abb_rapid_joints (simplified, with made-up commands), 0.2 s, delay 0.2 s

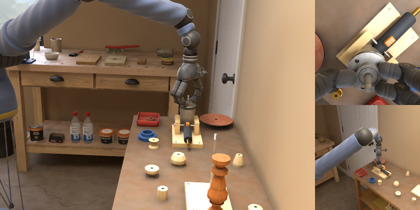R joints 2 123 -25 92 -66 31 -78, 490 -890 1002, 1 -1 -100, -98 19 -1, 25, tips 0 -25 159, 15 24 160, -15 21 160. Torso joints 579. Base. Camera -795 -1697 1504, 76 57 -32, 61 -79 4
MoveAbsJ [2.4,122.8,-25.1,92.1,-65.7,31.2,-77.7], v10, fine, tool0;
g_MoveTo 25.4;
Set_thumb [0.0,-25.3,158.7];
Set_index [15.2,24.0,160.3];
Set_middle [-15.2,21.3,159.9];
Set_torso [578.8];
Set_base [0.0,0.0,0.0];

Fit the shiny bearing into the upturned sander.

MoveAbsJ [2.4,122.2,-25.4,92.4,-65.3,30.5,-77.4], v30, fine, tool0;
g_MoveTo 10.6;
Set_thumb [0.0,-15.3,154.9];
Set_index [15.2,13.5,155.6];
Set_middle [-15.2,12.5,155.7];
Set_base [0.1,0.0,0.0];
